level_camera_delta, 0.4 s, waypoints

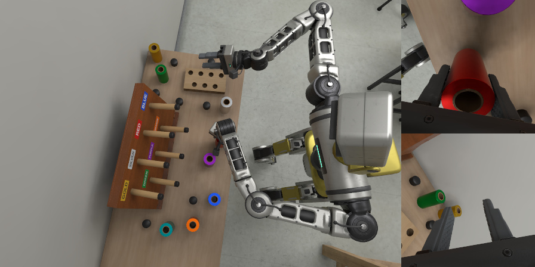R 9 934 511, -94 30 15, -26 -93 24, 42. L 87 1152 247, 0 100 0, -81 0 58, 51. Base. Camera 1228, 0 97 23, 100 0 0

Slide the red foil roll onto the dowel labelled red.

R500500500 L461402486515491550495
